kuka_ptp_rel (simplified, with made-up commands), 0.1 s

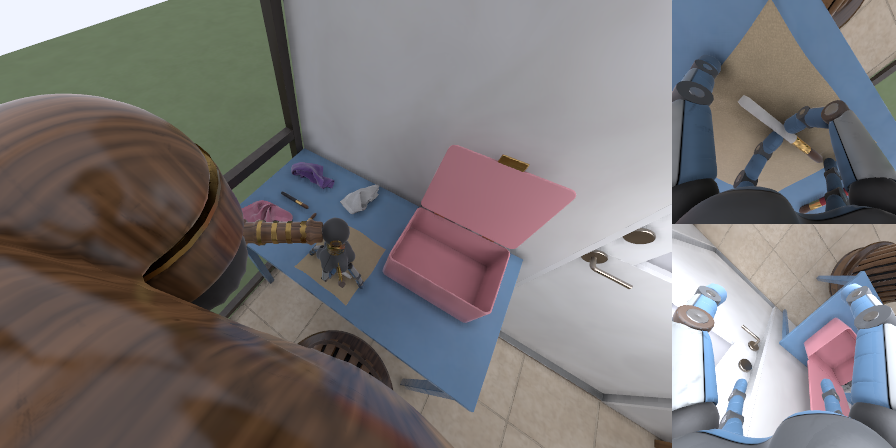R joints 78 98 -80 100 100 -98 -67, 604 -544 1288, 0 0 -100, 0 100 0, 195, tips 0 -110 179, 109 0 179, 0 109 179, -109 0 179. L joints 90 49 -132 128 34 -90 54, 372 239 804, 0 0 -100, -100 0 0, 10, tips 0 14 163, 117 0 177, 0 -15 162, -117 0 176. Torso joints 459. Base. Head 35 58. Camera 91 38 1685, 43 31 -85, 57 -82 0

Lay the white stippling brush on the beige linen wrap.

L: GRIP(0.0)
L: SET_thumb({thumb_x 0.0, thumb_y 2.2, thumb_z 1.4})
L: SET_index({index_x 3.4, index_y 0.0, index_z -1.8})
L: SET_middle({middle_x 0.0, middle_y -3.0, middle_z 2.2})
L: SET_ring({ring_x -7.3, ring_y 0.0, ring_z -3.8})
